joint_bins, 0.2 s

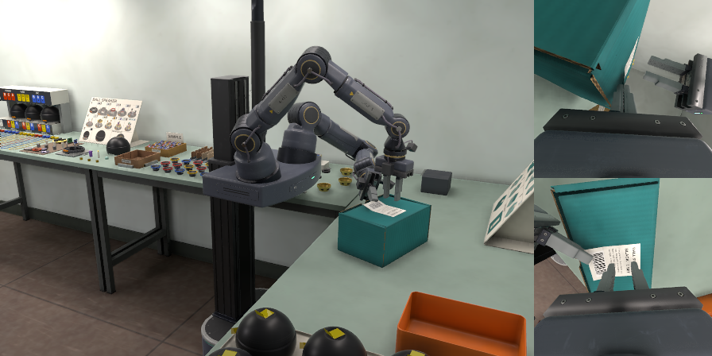R joints -19 49 -8 83 -17 55 -51, 535 -96 960, 0 0 -100, 97 -25 0, 28. L joints 55 106 64 116 30 -18 -51, 467 -61 921, 48 -85 -21, 28 -7 96, 0. Torso joints 575. Base. Camera 958 -1512 1475, -51 81 -30, 85 53 -1

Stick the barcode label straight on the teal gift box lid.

132 133 127 132 127 118 127 66 128 128 128 128 128 128 128 1 128 128 128 128
